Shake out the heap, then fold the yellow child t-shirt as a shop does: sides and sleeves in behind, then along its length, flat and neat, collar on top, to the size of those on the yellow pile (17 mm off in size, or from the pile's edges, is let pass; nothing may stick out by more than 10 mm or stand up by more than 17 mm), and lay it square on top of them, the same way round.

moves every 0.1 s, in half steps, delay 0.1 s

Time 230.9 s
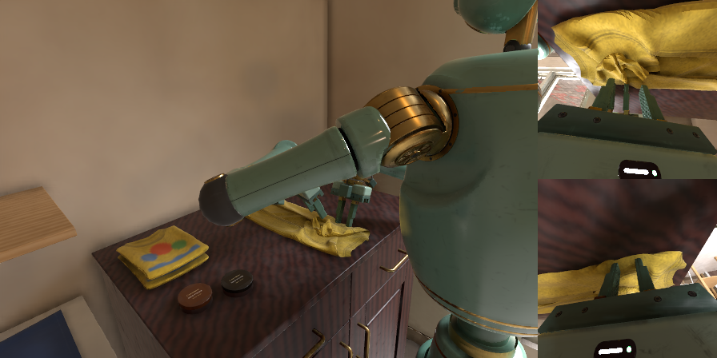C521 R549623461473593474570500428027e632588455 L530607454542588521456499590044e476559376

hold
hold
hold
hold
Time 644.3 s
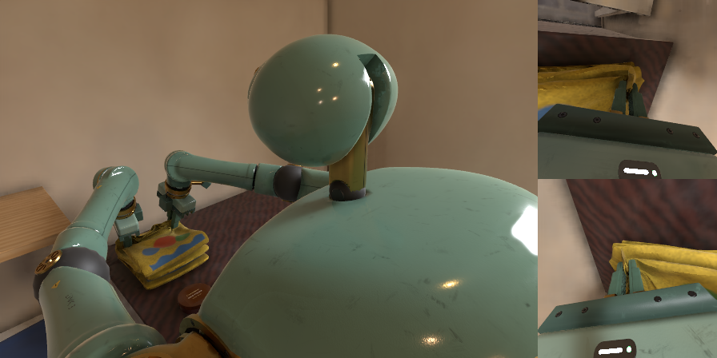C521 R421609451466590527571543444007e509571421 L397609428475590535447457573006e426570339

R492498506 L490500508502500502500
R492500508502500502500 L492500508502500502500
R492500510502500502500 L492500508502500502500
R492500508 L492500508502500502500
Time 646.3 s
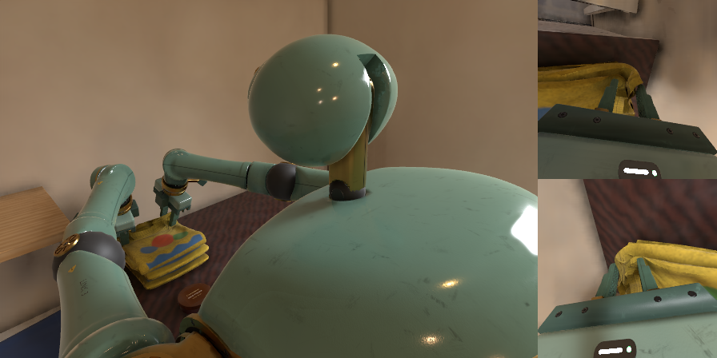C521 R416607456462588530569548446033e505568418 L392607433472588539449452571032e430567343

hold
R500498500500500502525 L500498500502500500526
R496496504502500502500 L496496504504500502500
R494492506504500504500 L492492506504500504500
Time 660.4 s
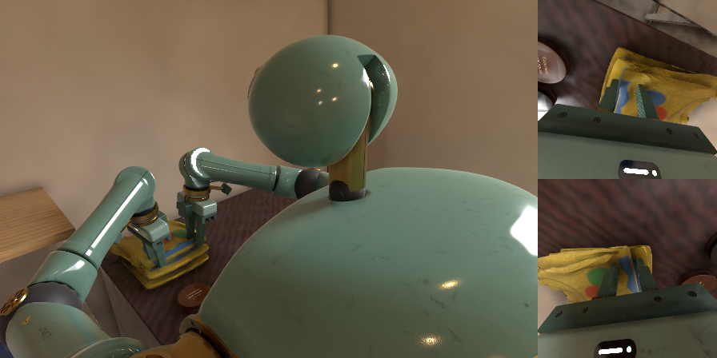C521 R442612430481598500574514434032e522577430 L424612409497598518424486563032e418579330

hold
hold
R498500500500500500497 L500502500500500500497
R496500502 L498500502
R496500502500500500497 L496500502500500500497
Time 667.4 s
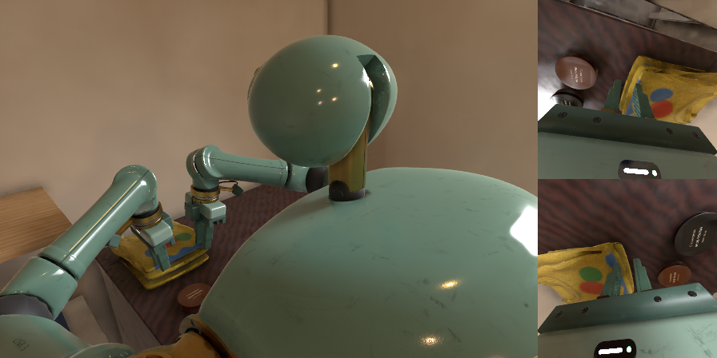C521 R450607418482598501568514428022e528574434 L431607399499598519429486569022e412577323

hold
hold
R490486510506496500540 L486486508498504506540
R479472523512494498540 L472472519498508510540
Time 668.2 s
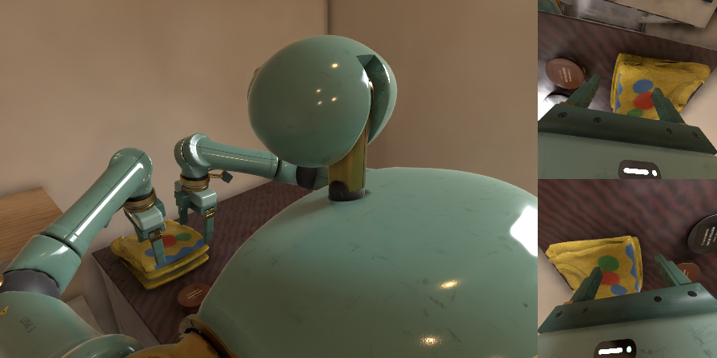C521 R444600424483598509573518434103e522568432 L423600404492598517436482575101e414571327

R469470533512494500500 L465470531500506510500
R467476535508498504500 L463474535504502508500
R463478539506500508500 L463478537506500506500
R463478541504500508500 L463478539508500506500
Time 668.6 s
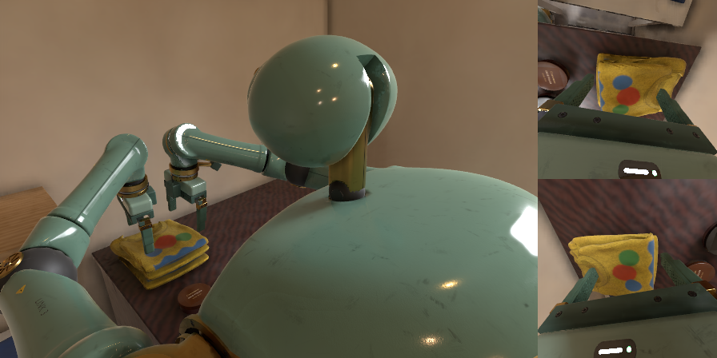C521 R437594432483597515575523438110e516564428 L416594411486597518440477577110e418566332

R465478539504500506500 L463478539508500506500
R465478537506500506500 L463478537508500506500
R463478539506500508500 L463478537508500504500
R465478537506502508500 L465478535508498506500
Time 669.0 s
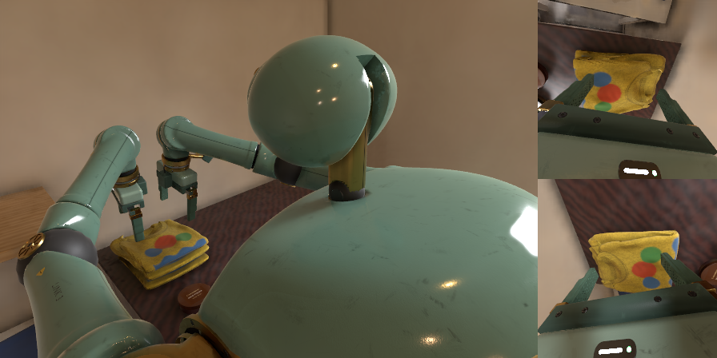C521 R430590440479596518574527439110e510561423 L408590419483596522441472576110e424562338

R479486523 L479486523
hold
hold
hold
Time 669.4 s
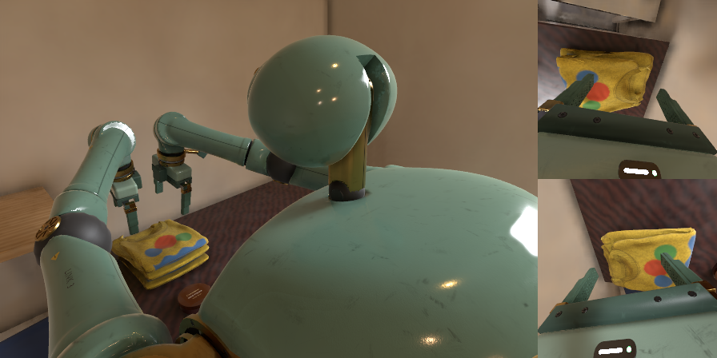C521 R426587444477595520573530439110e506558419 L404588422481595524441469575110e428558342

R494512518504498506460 L484510508506502504460
R487524534508496512460 L468522517512504508460
R481530540510494516460 L460530519514506512460
R481528538512494516460 L458530519514506512460
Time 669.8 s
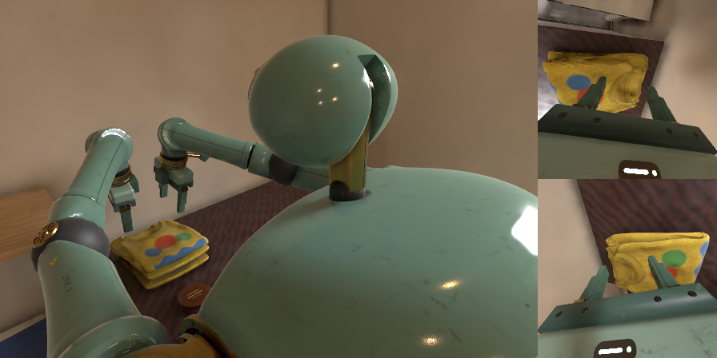C521 R424591448472593523572536441057e507560420 L399591425478593529444463574070e427560341

R483528538512496516460 L460528519516504512460
R483528538512496516470 L460528519516504512460
R481528540512494516500 L460528519516506512500
R483528538510494514500 L462530519514504510500
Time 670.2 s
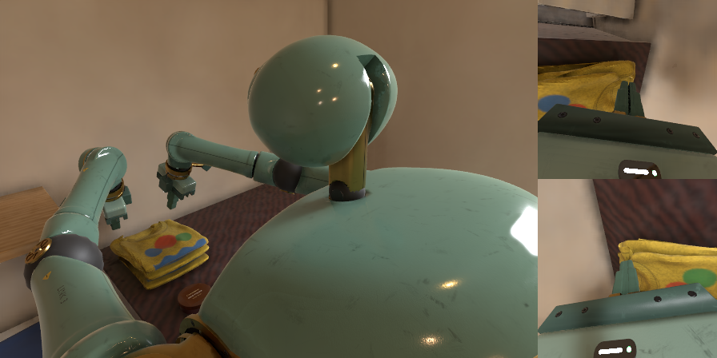C521 R420597457461587529570549447000e510565422 L391596429472587540450451572000e424565339

R485528528508498510500 L466538513512502504500
R482532514504500506500 L472544513512504498500
R486526506504500504500 L480534504
R500496496500500498500 L498500498500500500500
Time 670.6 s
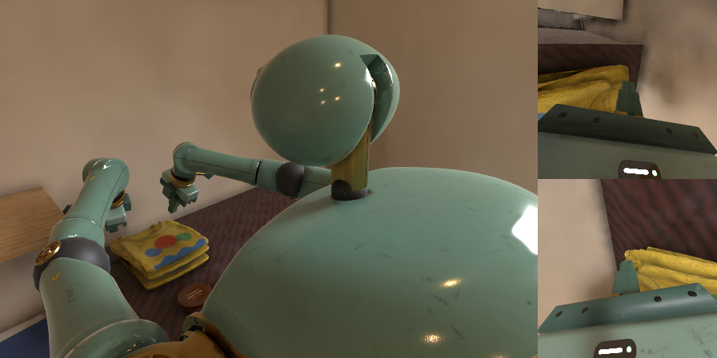C521 R418603462455583532567555451000e510569423 L388600432466584543454445570000e426567340

hold
R498488494
L496498496
hold
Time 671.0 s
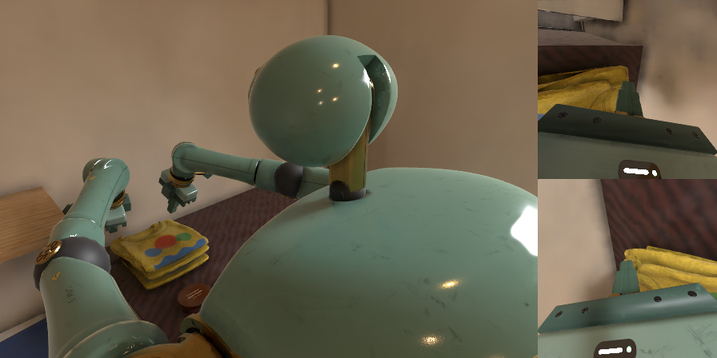C521 R418602462456584532568554451000e510569422 L387600432465584542454446570000e426567340

L498500496
R498500500 L500504502504502496500
L504506506506504494500
R496500500 L506510508506504492500
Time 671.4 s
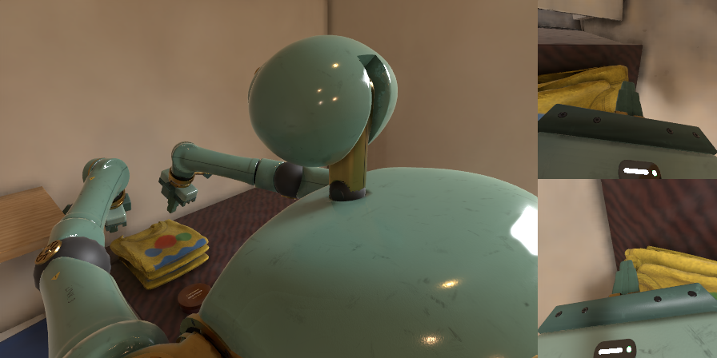C521 R418602462456584532568554451000e510569422 L388600433466584543454445570000e426567340

R494502500 L504516510504502492500
R492508502502500502500 L498520510504502496500
R492516504502500504500 L494524508504502500500
R490522508502500504500 L488528504504500502500
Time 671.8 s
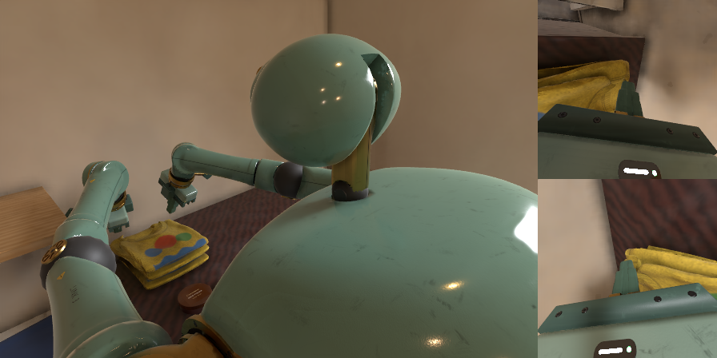C521 R417603462455583533567556451000e509569422 L389602435470583547454444569000e427567341

R488524506502500504500 L482528502
R488518502 L478524497502498500500
R490512502 L476520491
R490508502 L472520483500498498500
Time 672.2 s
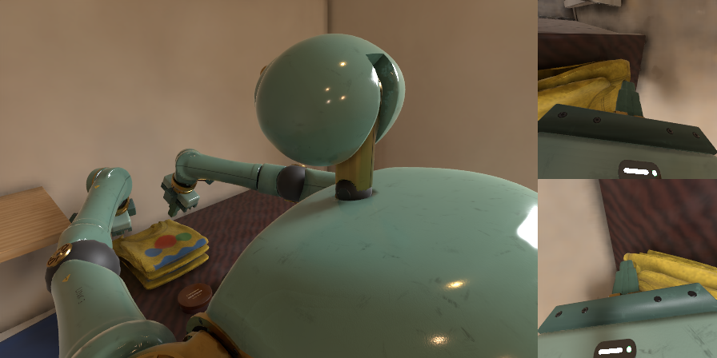C521 R417606463453581534566558452000e510571422 L389605436468581549455442568000e427569341

R488510498 L468522481
R486504496 L486506496500500498500 B500500500
hold
hold
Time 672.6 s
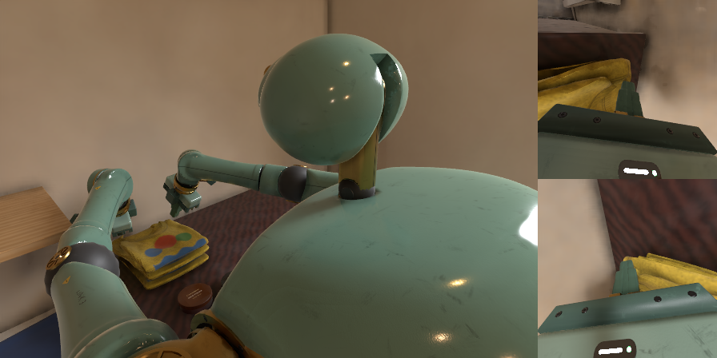C521 R418607464453581534566558452000e510572422 L390605436469581550456441568000e427570340

hold
hold
L490506500500500498500
L498506502
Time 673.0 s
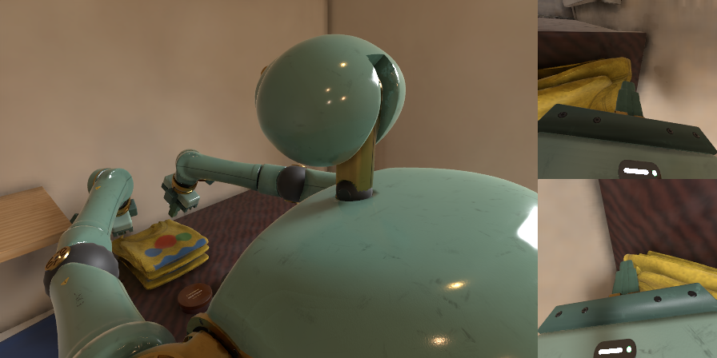C521 R417606463453581534566558452000e510572422 L390605436469581550456441568000e427570340

L504504502
L506506502
L504506502
R498502500
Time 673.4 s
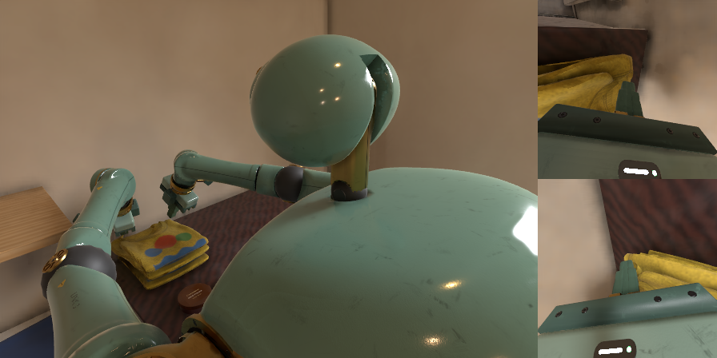C521 R416607463453582534566558452000e510571422 L392605437469581550456442568000e427571340

hold
hold
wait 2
Le508514504
Le514522508
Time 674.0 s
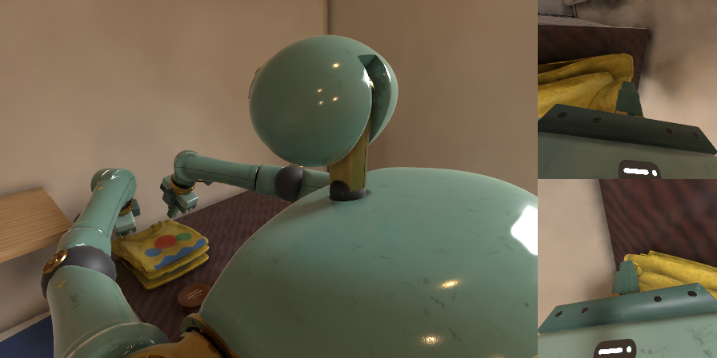C521 R416607464453582534566558452000e510572422 L392605437469581550456442568000e427571340

L502500500e516524510
Le516520510
Le518518510
hold
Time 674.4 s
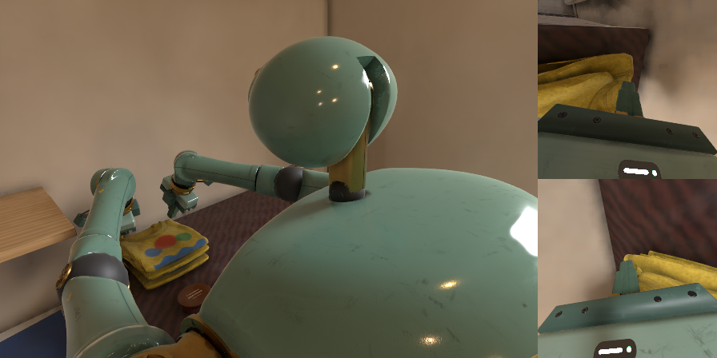C521 R416607464453582534566558452000e510572422 L392605437470581550456442569000e430575342

hold
hold
R500496498 L494500494500486502500
R500494498 L486498490502472502500
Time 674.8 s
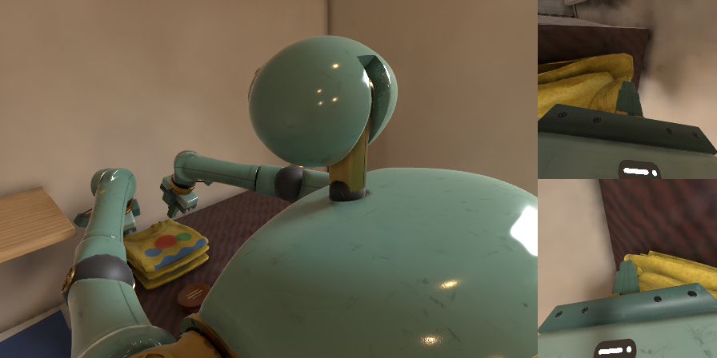C521 R416607464453582534566558452000e510572422 L392605437469581549455442568000e431577343

R500492498 L484498488502464502500
R500492498 L484498488500464502500
R500492498 L486498488500466504500
R500494498500500498500 L486496488502468504500
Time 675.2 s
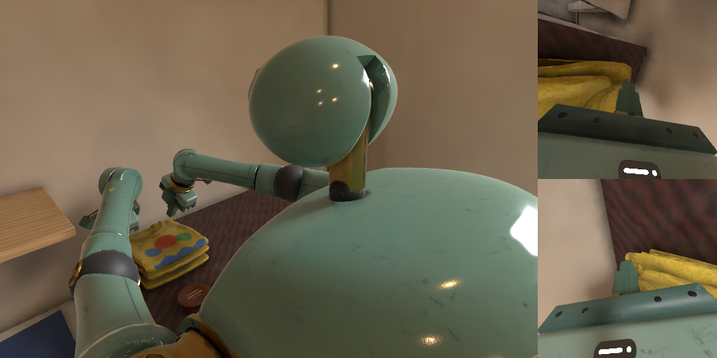C521 R416606463453582534566558452000e510571422 L388605435457581541441441555000e433576344

R500498498 L488502490500478502500
R500502498 L490504494
R500508500 L492506496
R500508500 L494506496
